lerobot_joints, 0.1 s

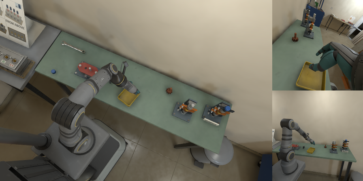R joints 1 9 11 121 -53 60 151, 444 -70 114, 36 -8 -93, -22 -97 0, 23, tips 13 15 105, 13 64 106, 5 37 62. Torso joints 533. Base. Camera 138 -218 1084, 29 13 -95, 58 -81 6
{"j1.pos": 1.4, "j2.pos": 8.8, "j3.pos": 10.6, "j4.pos": 121.3, "j5.pos": -52.7, "j6.pos": 60.0, "j7.pos": 151.0, "grip.pos": 28, "thumb_x.pos": 13.3, "thumb_y.pos": 14.9, "thumb_z.pos": 104.5, "index_x.pos": 12.9, "index_y.pos": 64.3, "index_z.pos": 105.6, "middle_x.pos": 5.0, "middle_y.pos": 36.6, "middle_z.pos": 62.1, "t1.pos": 532.9, "forward.pos": 0.0, "left.pos": 0.0, "turn_left.pos": 0.0}

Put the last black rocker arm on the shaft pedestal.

{"j1.pos": -1.8, "j2.pos": 14.9, "j3.pos": 19.1, "j4.pos": 117.0, "j5.pos": -49.4, "j6.pos": 69.3, "j7.pos": 161.0, "grip.pos": 28, "thumb_x.pos": 13.4, "thumb_y.pos": 14.8, "thumb_z.pos": 104.5, "index_x.pos": 12.9, "index_y.pos": 64.5, "index_z.pos": 105.6, "middle_x.pos": 4.8, "middle_y.pos": 37.0, "middle_z.pos": 62.3, "t1.pos": 532.9, "forward.pos": 0.1, "left.pos": 0.1, "turn_left.pos": 0.0}
